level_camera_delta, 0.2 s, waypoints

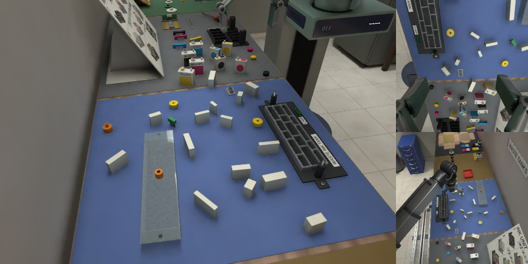R 102 231 595, 0 100 0, -98 0 -17, 96. Base. Camera 480, -2 66 75, 100 2 0

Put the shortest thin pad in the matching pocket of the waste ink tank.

R500499501500500500500 B522500500
